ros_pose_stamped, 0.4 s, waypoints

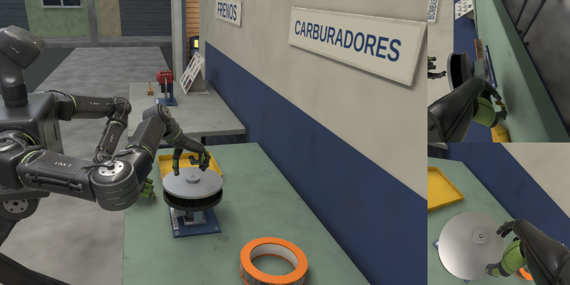R 512 -91 221, 0 0 -100, 97 25 0, 72, tips 15 3 124, 24 90 125, 6 90 125, -10 40 66, -21 39 60. L 392 112 20, 69 33 -64, -43 91 0, 12, tips 15 -28 124, 15 -66 125, 7 -44 67, -10 -41 60, -22 -40 54. Base. Camera 357 -1095 747, 21 90 -39, 98 -22 1
right_pose: {position: {x: 0.5122, y: -0.0913, z: 0.2214}, orientation: {x: 0.611, y: 0.791, z: 0.001, w: 0.001}}
right_gripper: {position: 0.0718}
right_thumb: {thumb_x: 0.0151, thumb_y: 0.0032, thumb_z: 0.1245}
right_index: {index_x: 0.0236, index_y: 0.0898, index_z: 0.1252}
right_middle: {middle_x: 0.0060, middle_y: 0.0903, middle_z: 0.1254}
right_ring: {ring_x: -0.0101, ring_y: 0.0404, ring_z: 0.0661}
right_little: {little_x: -0.0215, little_y: 0.0391, little_z: 0.0598}
left_pose: {position: {x: 0.3918, y: 0.1124, z: 0.0202}, orientation: {x: -0.196, y: 0.884, z: 0.094, w: 0.413}}
left_gripper: {position: 0.0119}
left_thumb: {thumb_x: 0.0150, thumb_y: -0.0280, thumb_z: 0.1244}
left_index: {index_x: 0.0152, index_y: -0.0657, index_z: 0.1249}
left_middle: {middle_x: 0.0066, middle_y: -0.0440, middle_z: 0.0672}
left_ring: {ring_x: -0.0101, ring_y: -0.0414, ring_z: 0.0600}
left_little: {little_x: -0.0218, little_y: -0.0400, little_z: 0.0543}
base: {forward: 0.0000, left: 0.0000, turn_left: 0.000}

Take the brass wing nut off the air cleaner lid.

right_pose: {position: {x: 0.5120, y: -0.0910, z: 0.2215}, orientation: {x: 0.611, y: 0.791, z: 0.000, w: 0.001}}
right_gripper: {position: 0.0717}
right_thumb: {thumb_x: 0.0152, thumb_y: 0.0030, thumb_z: 0.1245}
right_index: {index_x: 0.0236, index_y: 0.0900, index_z: 0.1252}
right_middle: {middle_x: 0.0060, middle_y: 0.0904, middle_z: 0.1254}
right_ring: {ring_x: -0.0101, ring_y: 0.0406, ring_z: 0.0658}
right_little: {little_x: -0.0212, little_y: 0.0391, little_z: 0.0598}
left_pose: {position: {x: 0.3914, y: 0.1129, z: 0.0102}, orientation: {x: -0.196, y: 0.885, z: 0.094, w: 0.412}}
left_gripper: {position: 0.0000}
left_thumb: {thumb_x: 0.0154, thumb_y: -0.0327, thumb_z: 0.1235}
left_index: {index_x: 0.0155, index_y: -0.0621, index_z: 0.1241}
left_middle: {middle_x: 0.0065, middle_y: -0.0442, middle_z: 0.0667}
left_ring: {ring_x: -0.0102, ring_y: -0.0410, ring_z: 0.0602}
left_little: {little_x: -0.0215, little_y: -0.0400, little_z: 0.0543}
base: {forward: -0.0001, left: 0.0000, turn_left: 0.000}
